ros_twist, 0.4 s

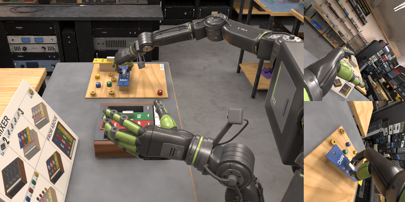R 655 -516 90, 6 -48 -88, 99 13 -1, 20, tips 15 29 124, 24 63 126, 6 65 125, -10 40 66, -21 39 59. L 469 254 419, 63 -77 9, -76 -64 -13, 96, tips 15 12 123, 21 -106 124, 4 -106 125, -13 -107 122, -28 -104 102. Base. Camera 378 760 782, 9 -83 -55, -99 -12 2

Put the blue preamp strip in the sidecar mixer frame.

right_twist: {linear: {x: 0.000, y: -0.001, z: -0.016}, angular: {x: 0.00, y: 0.00, z: 0.00}}
right_gripper: {position: 0.007}
right_thumb: {thumb_x: 0.000, thumb_y: 0.012, thumb_z: 0.000}
right_index: {index_x: 0.000, index_y: -0.019, index_z: -0.001}
right_middle: {middle_x: 0.000, middle_y: -0.019, middle_z: 0.000}
right_ring: {ring_x: 0.000, ring_y: 0.000, ring_z: 0.000}
right_little: {little_x: 0.000, little_y: 0.000, little_z: 0.000}
left_twist: {linear: {x: 0.000, y: 0.000, z: 0.000}, angular: {x: 0.00, y: 0.00, z: 0.00}}
left_gripper: {position: 0.096}
left_thumb: {thumb_x: 0.000, thumb_y: 0.000, thumb_z: 0.000}
left_index: {index_x: 0.000, index_y: 0.000, index_z: 0.000}
left_middle: {middle_x: 0.000, middle_y: 0.000, middle_z: 0.000}
left_ring: {ring_x: 0.000, ring_y: 0.000, ring_z: 0.000}
left_little: {little_x: 0.000, little_y: 0.000, little_z: 0.000}
cmd_vel: {linear: {x: 0.000, y: 0.000}, angular: {z: 0.000}}
